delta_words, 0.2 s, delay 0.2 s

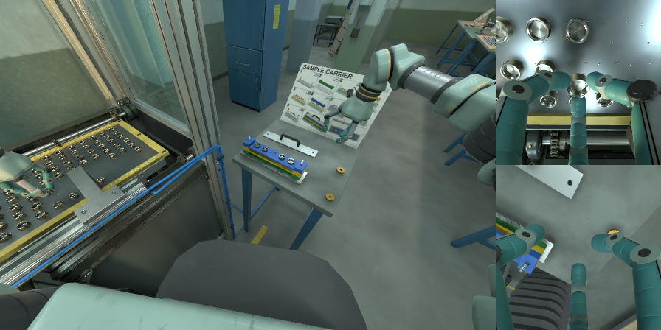R 331 372 494, -11 99 8, 79 14 -59, 48, tips 0 -47 147, 21 12 147, -21 13 146. L -659 447 301, 1 100 0, 11 0 99, 21, tips 0 18 146, 16 -10 146, -16 -9 146. Base. Head 8 47. Camera 532, 0 73 68, 100 0 0

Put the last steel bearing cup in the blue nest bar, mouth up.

R right 0 open 1t500500500i500500499m500500500 L right 31 up 2 away 39 cw 2 close 15t500496499i496502498m504502498 B500500500 E499500
